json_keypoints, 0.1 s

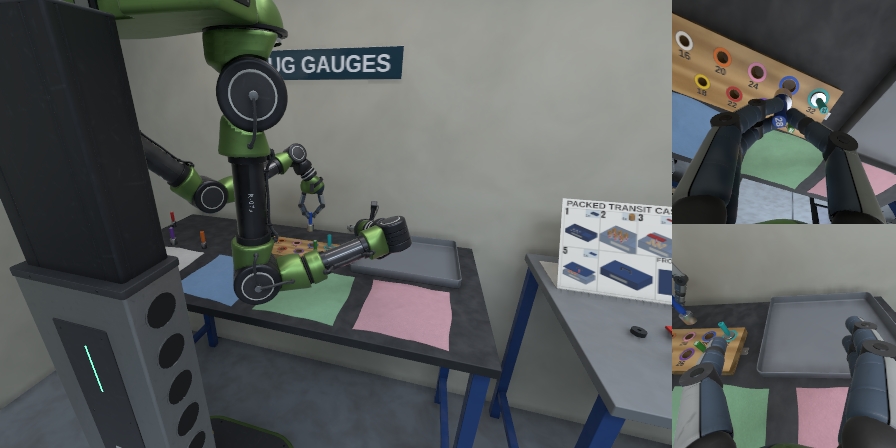R 457 -401 180, 93 7 -37, 8 -100 0, 126, tips 0 -75 146, 12 74 147, -12 74 147. L 606 -134 151, -3 5 -100, 30 -95 -5, 3, tips 0 10 145, 12 -9 146, -12 -11 146. Base. Camera -465 -545 577, 89 26 -38, 28 -96 1
{"right": {"points": [345.4, -409.4, 223.6, 451.0, -327.8, 179.6, 462.4, -473.5, 179.6], "thumb": [0.0, -74.9, 145.6], "index": [11.5, 73.7, 146.7], "middle": [-11.5, 73.7, 146.7]}, "left": {"points": [609.6, -139.7, 270.6, 609.8, -144.9, 150.1, 603.0, -122.8, 151.4], "thumb": [0.0, 9.9, 144.7], "index": [11.5, -9.2, 145.9], "middle": [-11.5, -11.5, 145.6]}, "base": [0.0, 0.0, 0.000]}

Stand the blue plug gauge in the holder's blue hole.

{"right": {"points": [345.4, -409.0, 223.7, 451.0, -327.5, 179.6, 462.5, -473.1, 179.8], "index": [11.5, 73.6, 146.8], "middle": [-11.5, 73.6, 146.8]}, "left": {"points": [608.0, -148.8, 239.6, 607.6, -152.6, 119.2, 602.0, -133.4, 120.3], "thumb": [0.0, 1.2, 140.9], "index": [11.5, -2.9, 143.4], "middle": [-11.5, -2.8, 141.6]}, "base": [-0.1, 0.1, 0.000]}
